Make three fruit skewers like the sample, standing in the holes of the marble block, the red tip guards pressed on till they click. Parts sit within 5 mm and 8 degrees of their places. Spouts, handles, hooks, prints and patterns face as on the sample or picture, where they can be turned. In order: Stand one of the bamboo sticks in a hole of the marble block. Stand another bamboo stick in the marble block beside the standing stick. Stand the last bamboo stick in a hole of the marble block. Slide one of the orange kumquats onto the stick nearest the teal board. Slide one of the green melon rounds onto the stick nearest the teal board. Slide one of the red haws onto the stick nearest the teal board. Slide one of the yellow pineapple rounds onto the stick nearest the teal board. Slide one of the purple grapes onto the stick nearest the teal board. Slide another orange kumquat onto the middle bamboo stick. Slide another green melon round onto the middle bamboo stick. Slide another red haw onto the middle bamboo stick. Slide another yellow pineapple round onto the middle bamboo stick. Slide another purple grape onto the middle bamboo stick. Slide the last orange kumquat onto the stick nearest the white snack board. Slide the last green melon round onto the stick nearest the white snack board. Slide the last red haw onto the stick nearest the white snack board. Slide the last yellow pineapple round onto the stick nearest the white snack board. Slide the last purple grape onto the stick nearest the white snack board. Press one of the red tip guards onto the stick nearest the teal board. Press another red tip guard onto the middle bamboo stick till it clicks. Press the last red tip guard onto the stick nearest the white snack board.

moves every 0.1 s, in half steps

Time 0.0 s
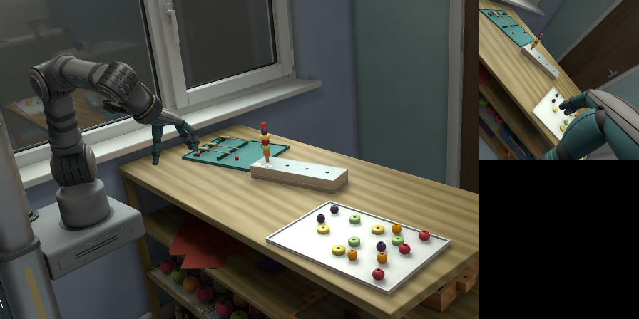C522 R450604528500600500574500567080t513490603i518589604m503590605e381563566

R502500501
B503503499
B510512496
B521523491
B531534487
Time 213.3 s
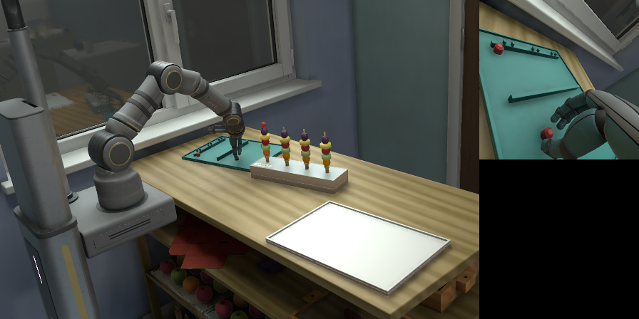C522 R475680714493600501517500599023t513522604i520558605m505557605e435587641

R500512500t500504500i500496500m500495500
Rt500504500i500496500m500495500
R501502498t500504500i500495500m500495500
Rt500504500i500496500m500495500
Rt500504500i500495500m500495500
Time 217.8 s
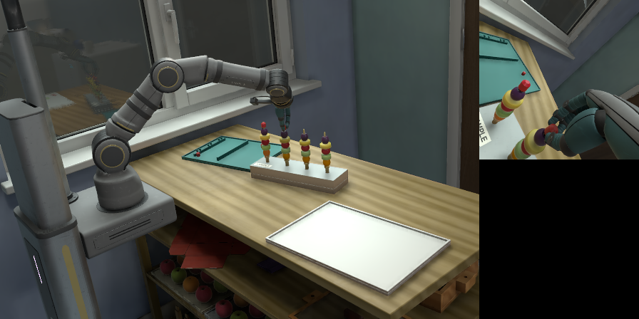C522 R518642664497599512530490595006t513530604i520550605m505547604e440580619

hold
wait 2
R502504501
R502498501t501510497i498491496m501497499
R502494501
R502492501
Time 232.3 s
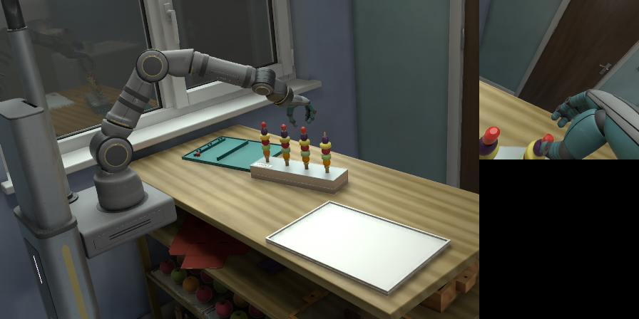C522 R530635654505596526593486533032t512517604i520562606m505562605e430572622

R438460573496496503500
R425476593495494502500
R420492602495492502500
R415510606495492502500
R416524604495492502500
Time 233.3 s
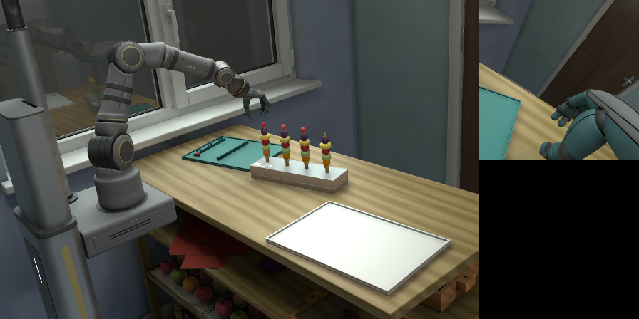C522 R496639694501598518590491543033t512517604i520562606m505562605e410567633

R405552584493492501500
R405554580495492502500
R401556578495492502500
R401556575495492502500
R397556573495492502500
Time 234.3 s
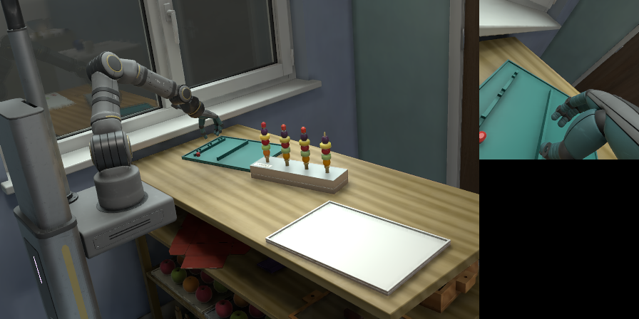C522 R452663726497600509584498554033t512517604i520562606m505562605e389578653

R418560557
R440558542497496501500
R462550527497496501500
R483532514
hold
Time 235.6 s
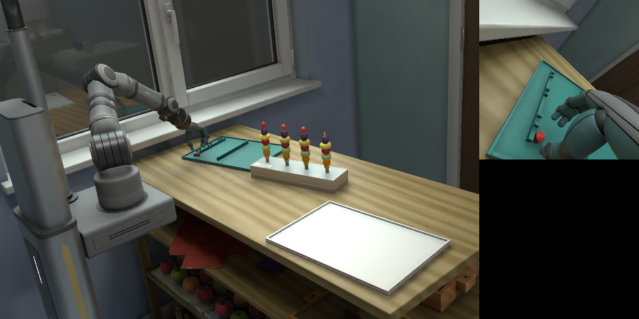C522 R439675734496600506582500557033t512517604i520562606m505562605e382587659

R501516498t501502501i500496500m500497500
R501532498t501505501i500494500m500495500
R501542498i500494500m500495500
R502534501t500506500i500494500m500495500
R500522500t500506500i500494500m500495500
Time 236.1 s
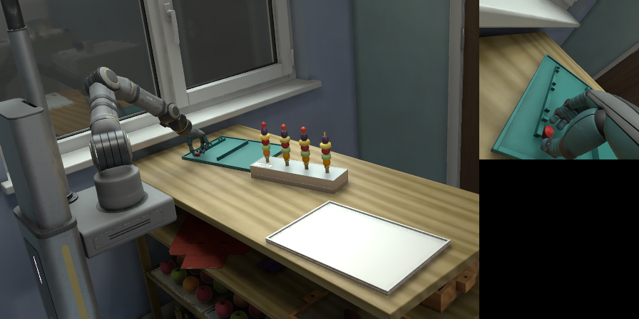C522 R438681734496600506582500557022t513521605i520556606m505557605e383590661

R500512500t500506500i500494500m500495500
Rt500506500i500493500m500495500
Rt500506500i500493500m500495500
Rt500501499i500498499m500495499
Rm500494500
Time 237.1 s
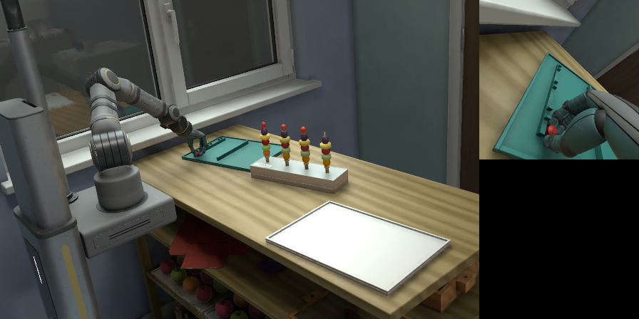C522 R438682734496600506582500557007t513527604i520549605m505545605e383591662

R505464496t501511497
R520448486i499494498
R539438471m500497499
R563434457500502500500
R580430448499504502500
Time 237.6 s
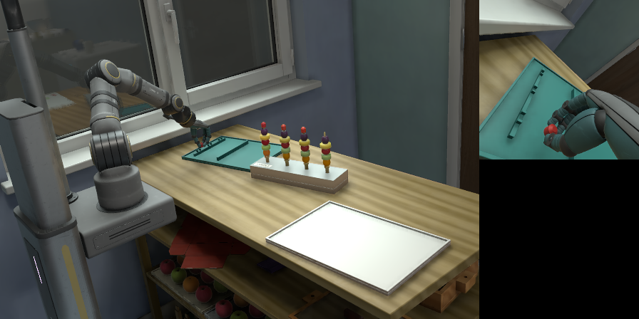C522 R444672731496600506582500557006t513528604i521549605m505545605e386584657

R593428440499506502500
R601428435500508500500e549458461
R604430433500508500500t501510497e547462462
R607430432500508500500i498493498m500496498e548468463
R607432432500508500500t501511497e551472462
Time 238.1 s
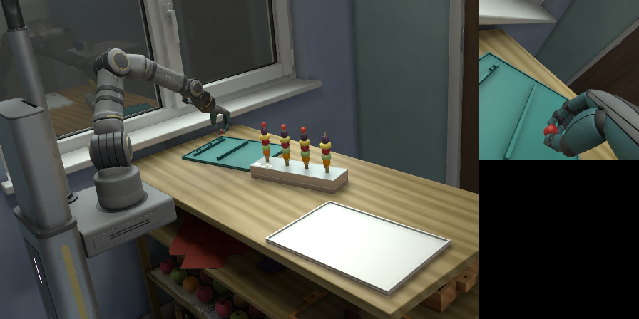C522 R467656716496600506585500552006t513528604i520549605m505545605e396575649

R608434430500508500500e551478462
R607438427500506500500e549484466
R608440423500506500500
R607444420500506500500
R606448417500508500500
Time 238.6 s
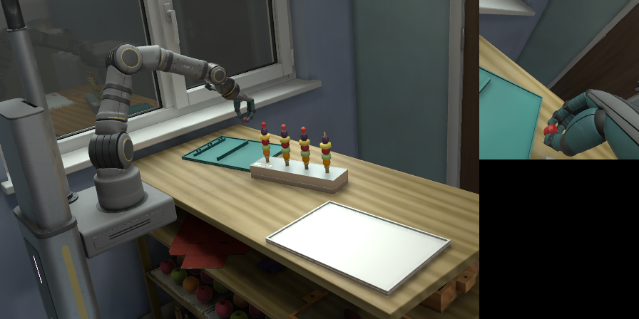C522 R490643701496600506588500548006t513529604i520549606m506545605e407571642

R605452415500508500500
R603458411500508500500
R601464406500508500500
R599470402500508500500
R598476399501508498500
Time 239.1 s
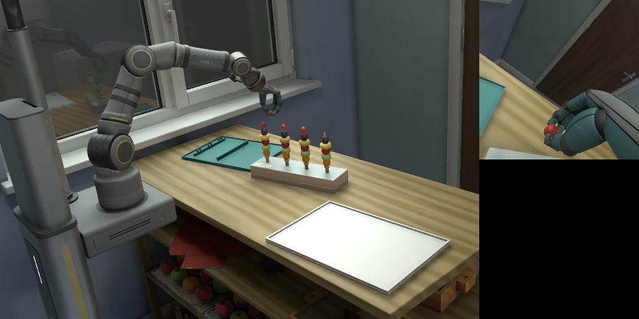C522 R512634681496600506590500543006t513529604i520549606m506545605e418572637

R596482395501506498500
R595490393501506498500
R593494392500508500500
R591500391500508500500t501511496i499492497
R590500392500508500500
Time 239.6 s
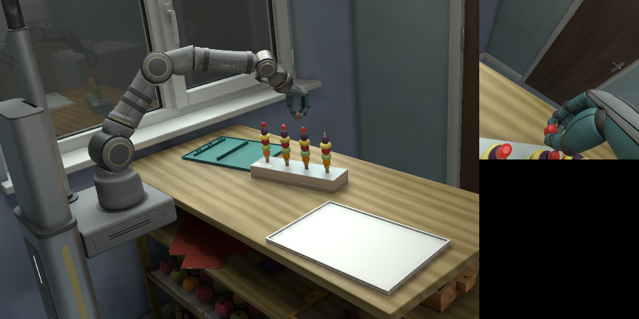C522 R532633658497600507593500538005t512529604i521549606m506545605e432577631

R587502395498506499500
R581504405498506499500
R565512424
R547516449501504498500
R525514473
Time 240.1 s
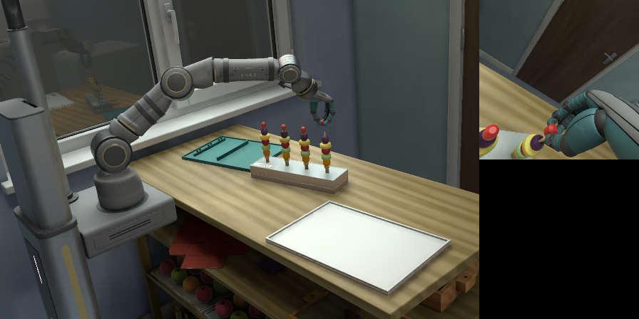C522 R547635641497600506594500535005t512529604i521549605m506545605e445588623

R511506488t503512496
hold
Ri498492497
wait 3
R499500502
hold
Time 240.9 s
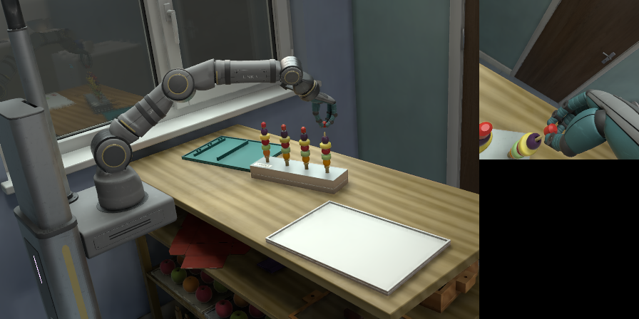C522 R548635641498600507594500534005t513529604i521549605m506545604e447589622

R497500501
hold
hold
hold
R500510500499500497500
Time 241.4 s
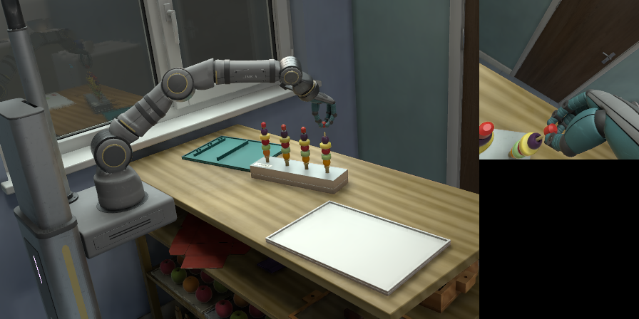C522 R547635641498600507594500534005t513529604i521549605m506545604e446589623

R501520498498500495500e489494512
R499524497498500495500
R499520497
R501516498499500497500
R500514500i497491496m499497499
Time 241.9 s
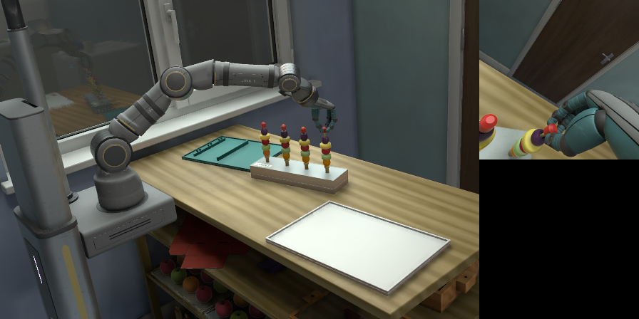C522 R547640640501600506594497534005t513529604i521549605m506545604e445588624

R500514500
R500512500
R500512500
R500512500
R500512500
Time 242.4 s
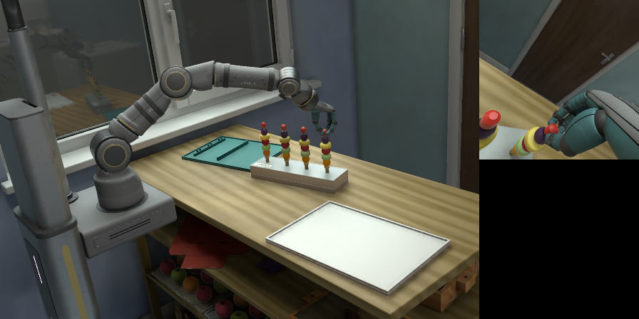C522 R547642640502600506594496534004t512529604i520549605m505544604e445588624

hold
hold
Rt503512496i498490497m500499500
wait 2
R500502500
R500498500
R500494500
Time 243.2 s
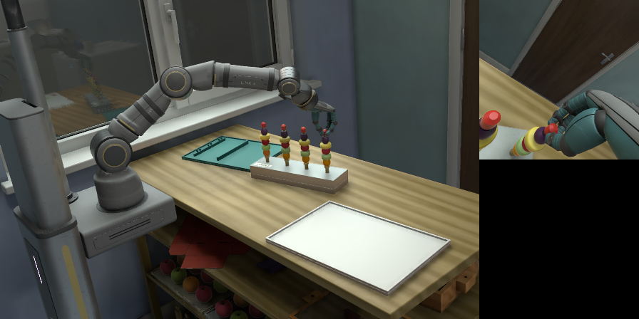C522 R547642640502600506594496534004t513530604i520550606m505544605e445588624

R500492500
hold
hold
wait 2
R501504498
R501510498
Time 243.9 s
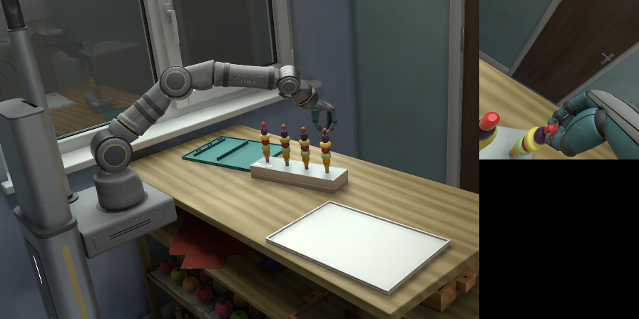C522 R547641640502600506594497534004t513530604i520550606m505544605e445588624

hold
R500506500
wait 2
R500502500t501506499i499494498m500499500
Rt500499500i500499500m500500501
R500500500i500501500m500501500
Rt500499500i500502500m500502500
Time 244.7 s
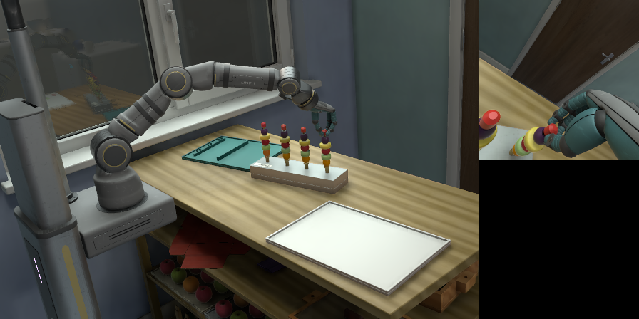C522 R547642640502600506594496534007t512528604i521551606m505544605e445588624

R500500500t500499500i500503500m500503500
R500496500t500498500i500503500m500504500
R500482500t500491500i499508499m500513500
R498466499t500486500i499512499m500515500
R494446499t500482500i500516499m500519500
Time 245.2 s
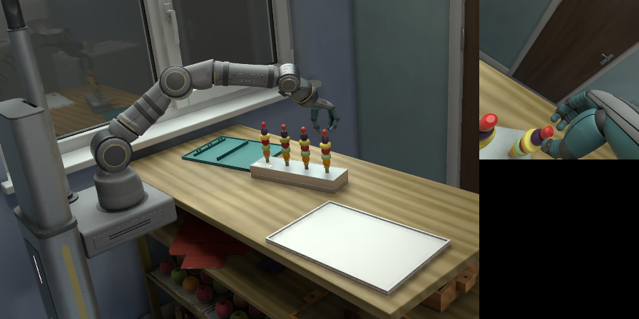C522 R547638640502600506594497534029t512518604i520561605m505558605e445587624

R488434498t500481500i500517500m501519500
R478426494m501515500
R470422492t500493500i500507500
R461418492
R457418492
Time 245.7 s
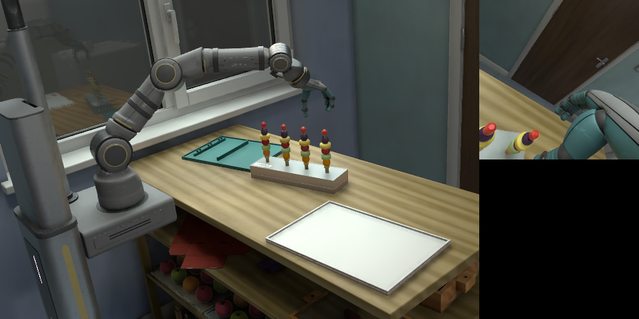C522 R542622639502600506594496534060t512502604i520576605m506576605e440581623

R461428492
R468444491
R482468495
R492484498
hold
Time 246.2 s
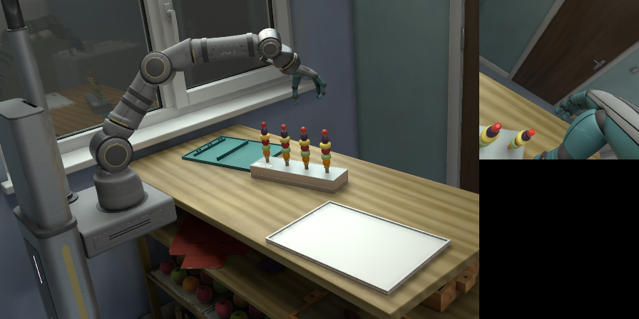C522 R536613638502600506594497534060t512502604i520576605m506576605e434575622

hold
R500500500
hold
hold
hold
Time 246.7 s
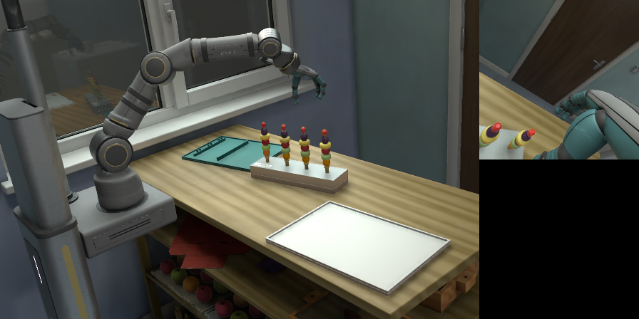C522 R536613638502600506594497534060t512502604i520576605m506576605e434575622

hold
hold
hold
hold
hold
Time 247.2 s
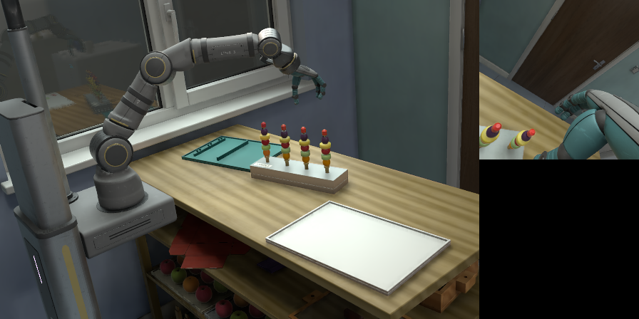C522 R536613638502600506594497534060t512502604i520576605m506576605e434575622

done
